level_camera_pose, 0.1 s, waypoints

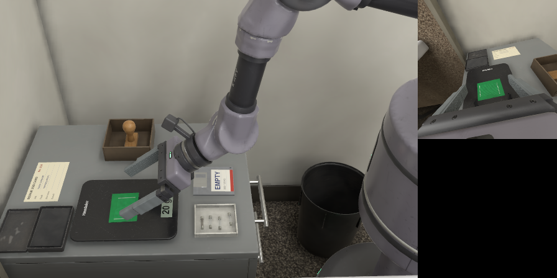R -164 686 626, -81 59 -5, -6 0 100, 110. Camera 757, 0 66 76, 100 0 0
R459672407419559495494500600110

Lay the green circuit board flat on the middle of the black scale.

R462668407420559495494500600106
